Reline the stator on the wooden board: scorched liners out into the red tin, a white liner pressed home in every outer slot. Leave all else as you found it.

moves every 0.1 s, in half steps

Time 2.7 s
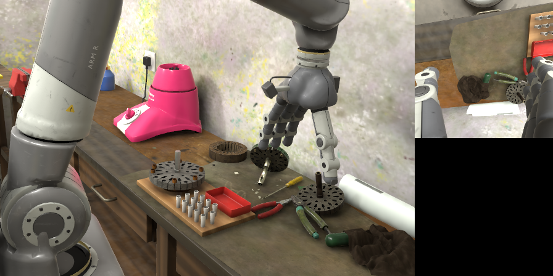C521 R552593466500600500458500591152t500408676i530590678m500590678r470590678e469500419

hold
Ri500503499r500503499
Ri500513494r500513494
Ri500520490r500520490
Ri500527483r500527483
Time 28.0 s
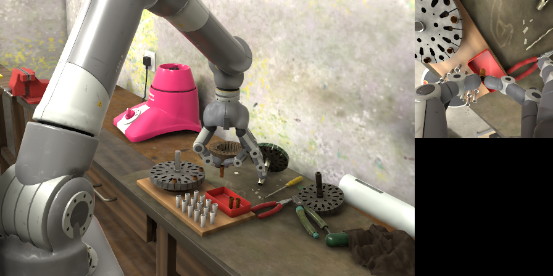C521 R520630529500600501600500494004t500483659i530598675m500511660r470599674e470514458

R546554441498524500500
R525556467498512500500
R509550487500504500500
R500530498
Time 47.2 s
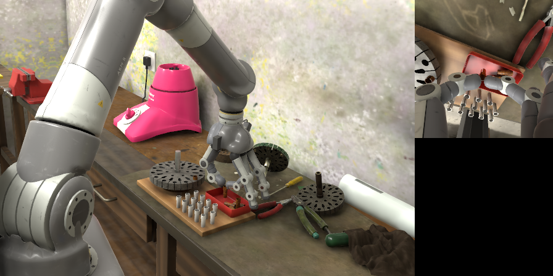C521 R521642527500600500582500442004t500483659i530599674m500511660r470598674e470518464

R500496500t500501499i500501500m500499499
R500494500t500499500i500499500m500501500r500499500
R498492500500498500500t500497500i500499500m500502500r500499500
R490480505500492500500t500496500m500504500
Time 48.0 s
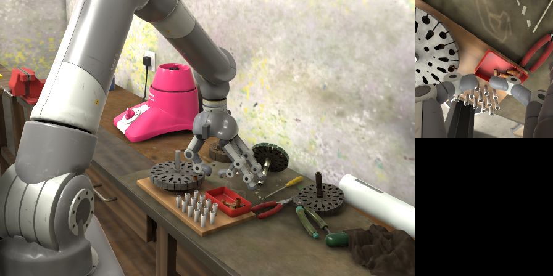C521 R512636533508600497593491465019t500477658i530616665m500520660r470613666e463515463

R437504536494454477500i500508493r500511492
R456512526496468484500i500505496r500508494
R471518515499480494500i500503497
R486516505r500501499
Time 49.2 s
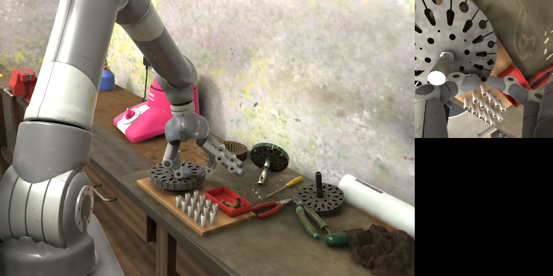C521 R501641539521598498597479491008t500482658i530619662m500514660r470622659e455517466

Rt500503500m500495500
Rt500504500m500499500
R500502500t500504500
Rt500502498i500505495m500493496r500502498
Rt500507495i500502498m500483490r500499501
Rt500513491i500498501m500475483r500495504
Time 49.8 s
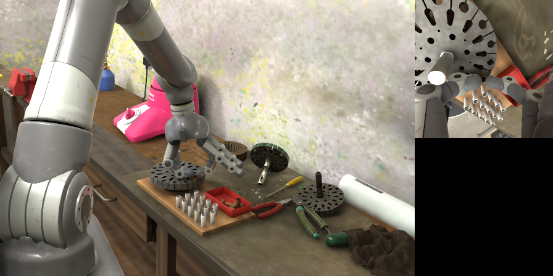C521 R501641539521598498597479491005t500484658i530618663m500513661r470621661e455517466

Rt500515490i500495504m500473481r500492506
Rt500516490i500495504r500492506
Ri500497502r500492506
Ri500497502r500492505
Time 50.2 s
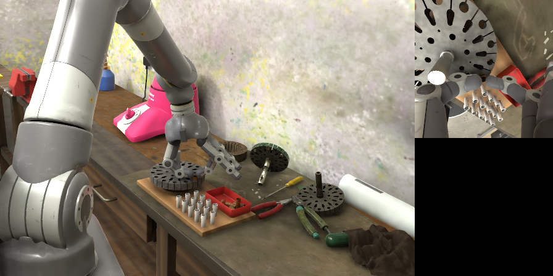C521 R501641539521598498597479491005t500484658i530610669m500513661r470611668e455517466

R500500500499498494500r500493505
R498500500499498486500i500497502r500495503
R498500500498500484500
R498500500498500484500r500499500
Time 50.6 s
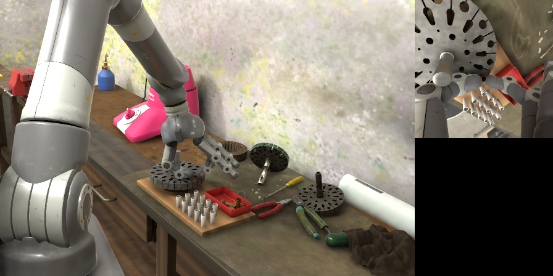C521 R501641539529596498595470491005t500485658i530607671m500513662r470604672e452517467

R498498500499500486500t500515490m500472480r500498501
R498498500499500488500r500497502
R500500500499500492500
R500500500
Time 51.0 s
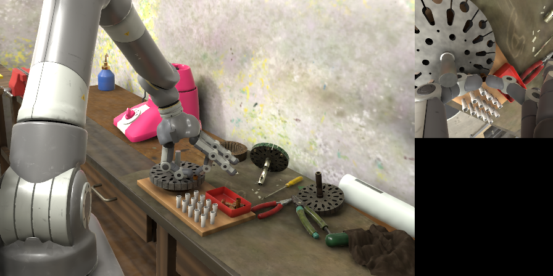C521 R501641540536593497593464492004t500485657i530607671m500513662r470602674e447517468

Rm500472478r500500499
hold
Rt500513492i500499501m500474480r500499500
R502502498501500510500t500510495m500478485r500495502
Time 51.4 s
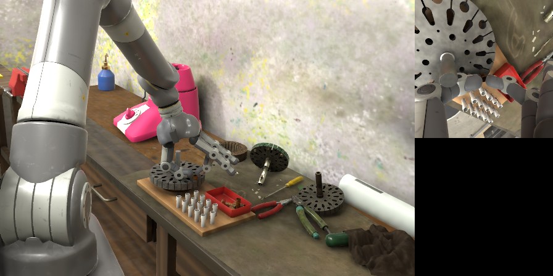C521 R501641540535594497593465492004t500485657i530607671m500513662r470601673e447517468

R504502498502500520500t500507496i500500499m500482487r500494503
R506502499503500530500t500505497m500485489r500495502
R506502499503500534500t500504498m500487491r500496501
R506500499503500534500m500489493r500498501
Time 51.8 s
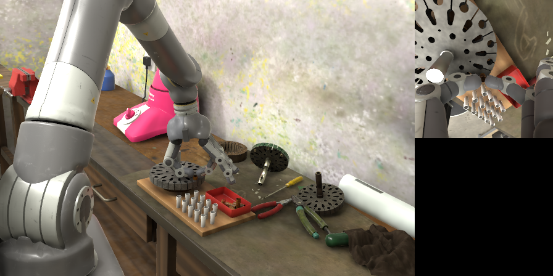C521 R502641539514599499599486491005t500484658i530601674m500512661r470594676e457517466

R504498500503500530500t500504498i500506496m500490494
R502488500502500522500m500492495
R502476500501500512500
R502456500501500506500m500493496
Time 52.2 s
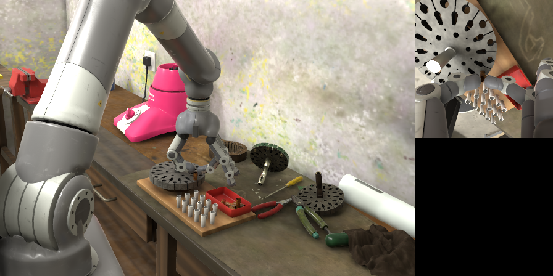C521 R502637539501600500600499491005t500483659i530602674m500511660r470594677e465517464

R506444495t500504498
R537460472500496500500i500506496r500501499
R567486451500494500500m500494497r500502499
R571524451500494502500i500507496r500503499
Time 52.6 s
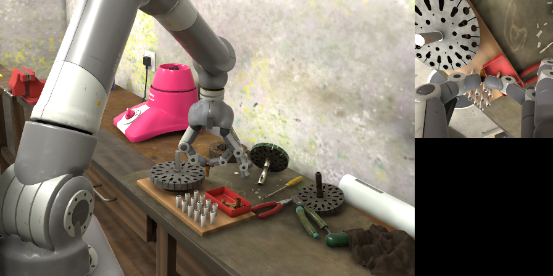C521 R512631533500600500600500494005t500483659i530604673m500511660r470595676e467513458

R555548462500494500500
R528556481r500502499
R509548493i500503498
R502526498i500501499
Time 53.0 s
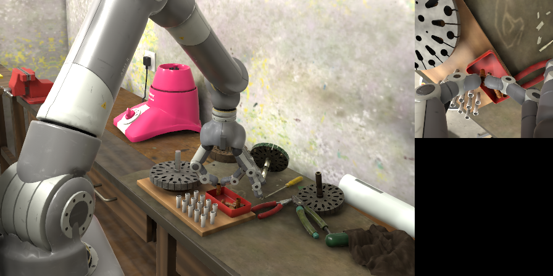C521 R517642529500600500600500496005t500483659i530610669m500511660r470598675e472516460

R498508500i500501499r500501499
R498500500
Ri500498501m500495497r500501499
Rt500503498m500496498
R500498500t500501499i500499500m500499499
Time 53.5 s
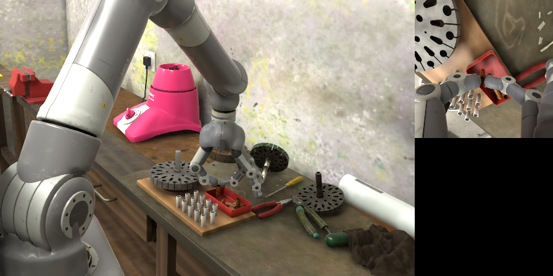C521 R517642529500600500600500496005t500483659i530608670m500511660r470599674e472517461

R500496500t500499500i500501499m500501500r500499501
R500494500t500497500i500502499m500502500
R500492498t500496500m500504500
R497480488t500494500i500507495m500509500r500512494
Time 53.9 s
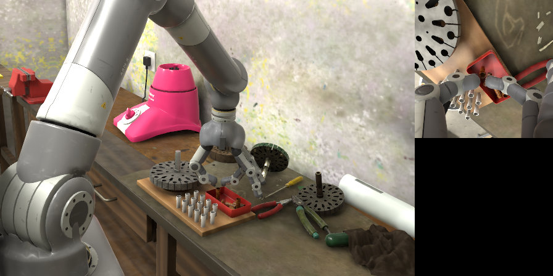C521 R517641529500600500600500496009t500481659i530610669m500513660r470598675e472516460

R493468475500502500500t500496499i500510492r500518489
R484472445500506500500i500511491m500505500r500516490
R476486418500508500500i500509493r500513490
R471498406500508500500i500506495r500510492
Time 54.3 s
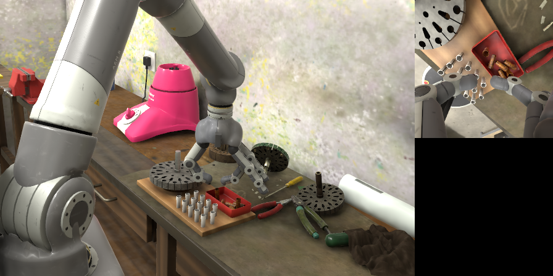C521 R514636517501600501600500492020t500477658i530621660m500520660r470617664e468509451

R471508408498508500500r500507494
R476518420498508502500r500504496
R481526434498506502500r500502498
R488532457498504500500
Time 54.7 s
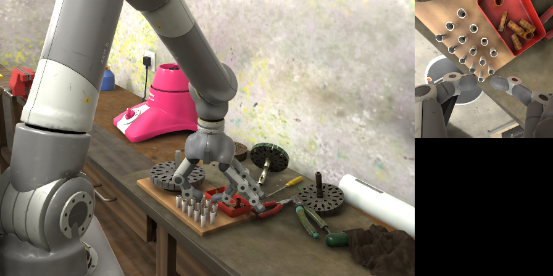C521 R508640499500600501599500487020t500477658i530624657m500521660r470624657e464504441

R492534479
R497522492
hold
hold
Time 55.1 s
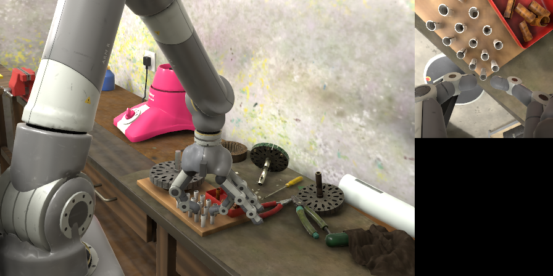C521 R507644497500600500599500486020t500477658i530624657m500521660r470624657e465505442

hold
R500506500t500504500m500496500
R500512498t500505500m500495500
R500510498t500505500m500495500
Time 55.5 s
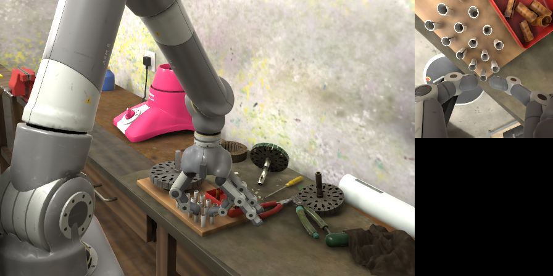C521 R507646496500600500599500486015t500479658i530624657m500518660r470624657e465505443

Rt500504500m500495500
Rt500503500m500495500
Rt500503500m500495500
Rt500504500m500495500
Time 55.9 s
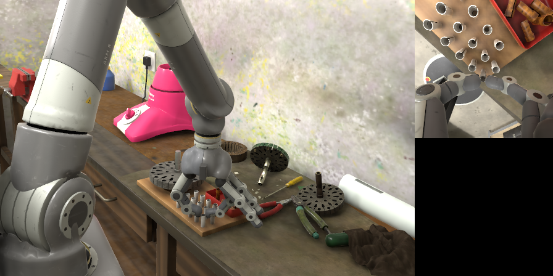C521 R507646496500600500599500486006t500483658i530624657m500512660r470624657e465505443

R502496498t500499500m500499500
R502474500t500501498i500499501m500497497r500499501
R498448504t500503497i500494505m500494496r500494505
R495436531500492500500t500505497i500493506m500493496r500493506
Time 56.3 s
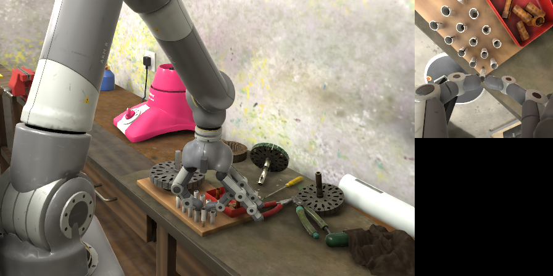C521 R507640497500600500599500486005t500483658i530623659m500511660r470623658e463503439

R492440561500484500500i500492506r500492506
R488460586500480500500i500492506m500492496r500492506
R488478598500476500500i500492506r500492506
R488490604500474500500i500492505r500492505
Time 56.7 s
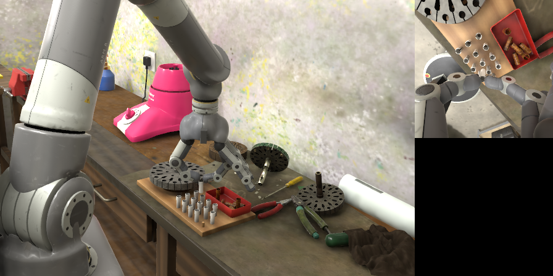C521 R505630514501600500600499501005t500483658i530613666m500511660r470613666e463505444

R486498606500474502500i500492505r500492505
R487504596500478500500i500492505r500492505
R488510582500480500500i500492505r500492505
R492516557502486500500i500492504r500492504
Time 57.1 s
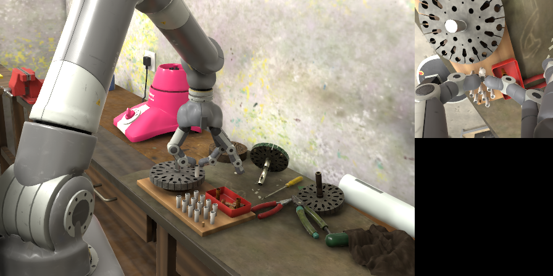C521 R502631535500600499598500518005t500483658i530603672m500511660r470603672e466513458

R497522534502492500500i500494503r500493504
R499518514502496500500i500495502r500494503
R498510504
R500502500
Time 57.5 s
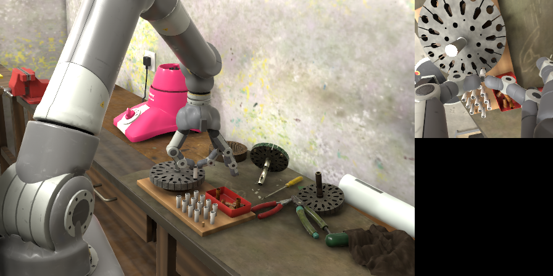C521 R501635540500600499597500522005t500483658i530596676m500511660r470596676e467516462

hold
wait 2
R500500498
R502502498
R502504500
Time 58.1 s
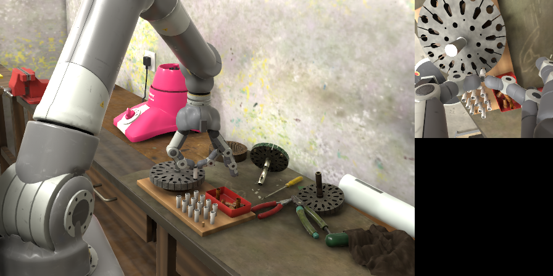C521 R502635539500600500597500522005t500483658i530596676m500511660r470595676e467516462

R500508500
R500512500
R500512498
R500510498
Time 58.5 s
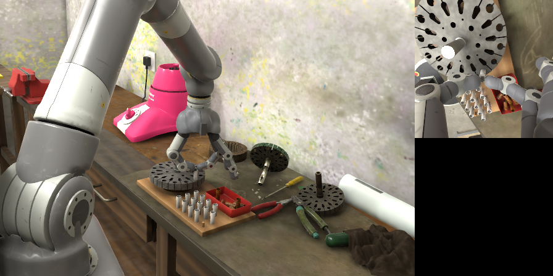C521 R502637539500600500597500522005t500483658i530596676m500511660r470595676e468516462

R500510500
R502512500
R502512500
R500510500
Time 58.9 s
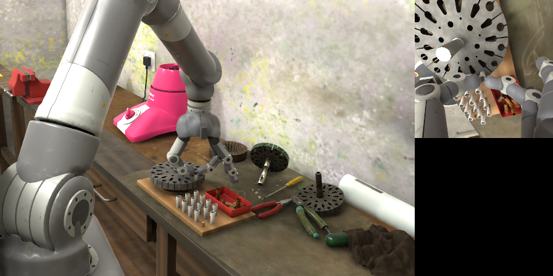C521 R502640539500600500597500522005t500483658i530596676m500511660r470595676e468517463

R500510500
R500510500
R502510500
R502514500
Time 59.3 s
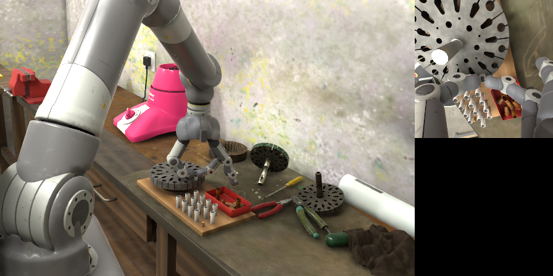C521 R502641539500600500597500522005t500483658i530596676m500511660r470595676e469518464

R502518500
R500500500
hold
hold
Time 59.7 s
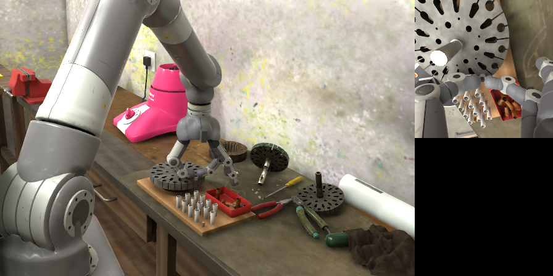C521 R502642540500600500597500522005t500483658i530596676m500511660r470595676e469518464

hold
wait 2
Ri500499501m500493497
R500500498t500503499i500499500m500497499
R500498498t500499500i500500499m500501500
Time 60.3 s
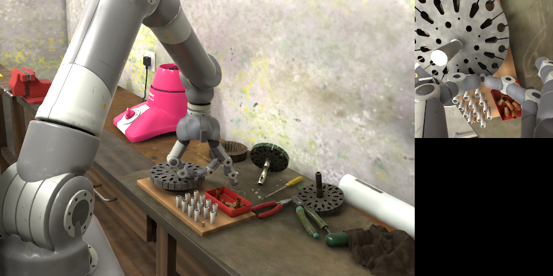C521 R502642540500600500597500522005t500483658i530595676m500511660r470595676e469518464

R500496498t500498500i500501500m500502500
R502492496t500496500i500501500m500503500
R505478485t500493500i500509496m500509500r500508496
R511466467500502500500t500496500i500517490r500517491
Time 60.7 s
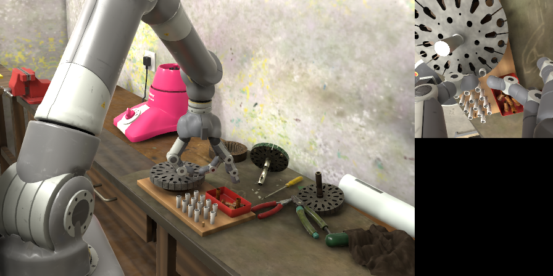C521 R503638537500600500598500522015t500478658i530600674m500517660r470599674e468516462

R519472432i500519489r500517490
R525486405500504500500i500517488r500516489
R527500393i500512491r500513490
R528508395500504500500i500508493r500511491
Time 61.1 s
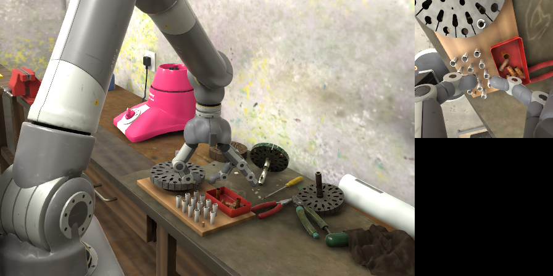C521 R508636516500600501598499520020t500477658i530621660m500521660r470619661e467509450

R526518403i500505496
R524526417498504500500
R517534444i500501499r500502499
R509536471
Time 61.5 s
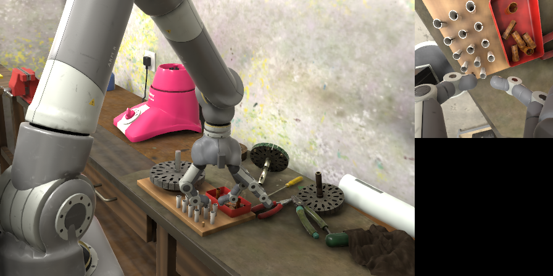C521 R513642501500600500599500517020t500477658i530623658m500521660r470625657e468506443

R503524488
Ri500503497
Ri500505496
hold
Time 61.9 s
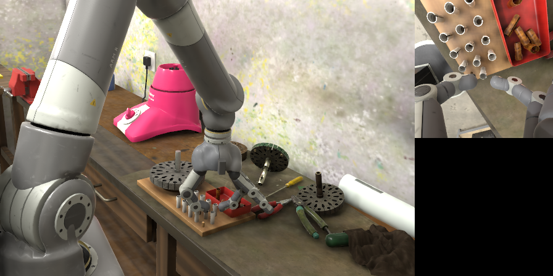C521 R513644500500600500599500517020t500477658i530624658m500521660r470625657e469506444

R500502502t500504500i500502498m500496500
R500508502t500505500m500495500
R498512500m500495500
R498508500t500504500m500495500
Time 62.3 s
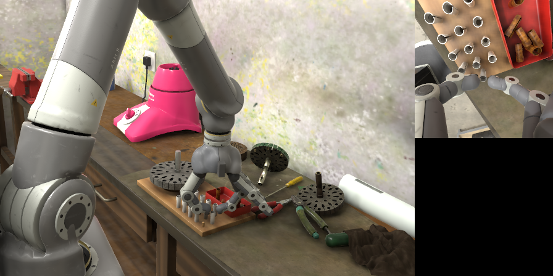C521 R513646500500600500599500517011t500482658i530624657m500516660r470625657e470507445

R500502500t500503500m500495500
Rt500503500m500495500
Rt500504500m500495500
Rt500501500m500498500
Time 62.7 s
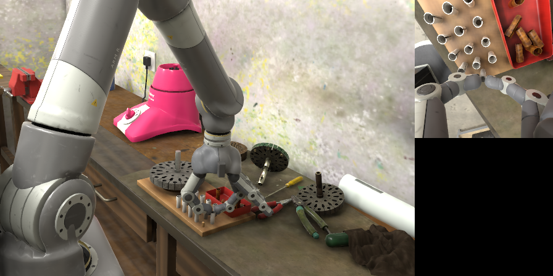C521 R513646500500600500599500517004t500484659i530624657m500512661r470625657e470507445

R500496500t500501498i500499501m500497498r500499501
R500474500t500502497i500495504m500495496r500496504
R498448504i500493506r500493506
R493436533500498500500t500505498i500492506m500493497r500492507
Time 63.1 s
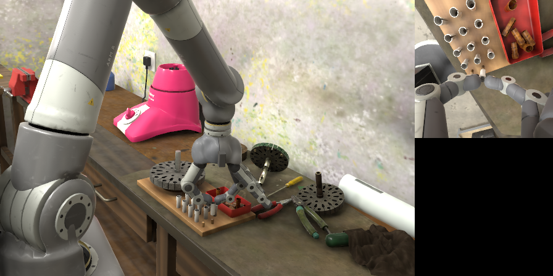C521 R513638501501600500599499517004t500483658i530619662m500511660r470619662e468505442

R489440567500496502500i500492506m500493497r500493506
R487458592500494502500t500506497i500492506m500492496r500494504
R484478602500494500500i500492505r500495504
R483492608500492500500i500492505r500497502
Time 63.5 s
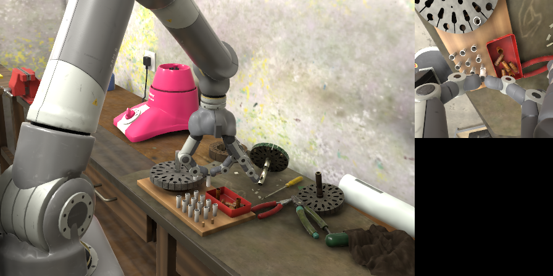C521 R509630522500600500598500522004t500484658i530609669m500511660r470608670e467508447

R483498608500492500500i500492505
R486504600500494500500i500492505r500500499
R485510588502494500500i500492505r500501499
R488518563
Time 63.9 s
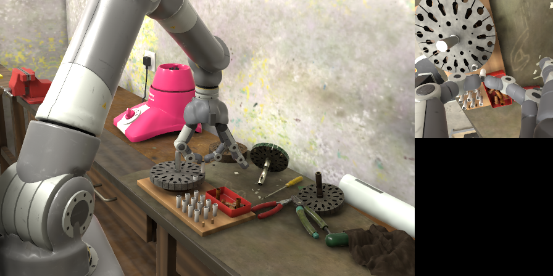C521 R506632543500600499596500527004t500484658i530600674m500511660r470603673e470516462

R494522537502498500500
R500518516
R500510504
hold
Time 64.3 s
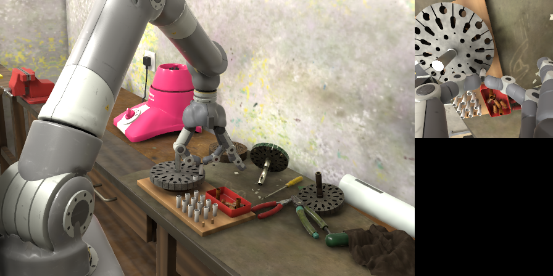C521 R505635546500600500596500527004t500484658i530598676m500511660r470603673e471520466

hold
hold
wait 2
R502502500
R502506500
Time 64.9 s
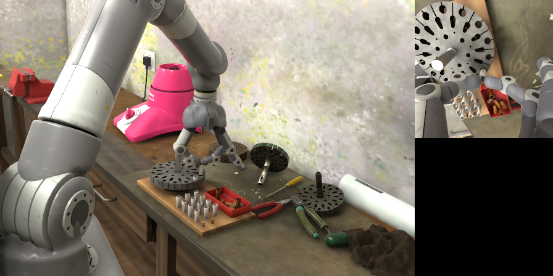C521 R505635546500600500596500527004t500484658i530598676m500511660r470603673e471520466

R500510500
R500510500
R500510500
R500512500
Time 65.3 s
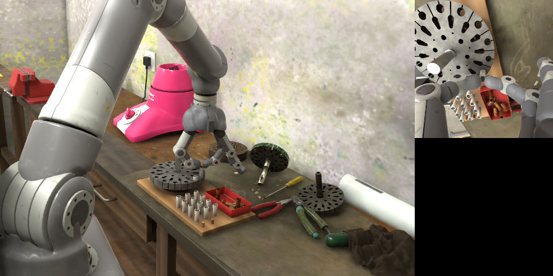C521 R505638546500600500596500527004t500484658i530598676m500511660r470603673e471520467

R500512500
R500512500
R500510498
R500510498
